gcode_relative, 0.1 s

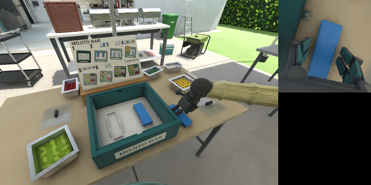R 551 -311 20, 26 9 -96, 32 -95 0, 78. Base. Head -8 39. Camera 135 -13 537, 77 -11 -63, -14 -99 0

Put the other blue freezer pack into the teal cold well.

G91 G1 X0.2 Y0.4 Z-0.1 A0.0 B0.0 C0.0 S37.7
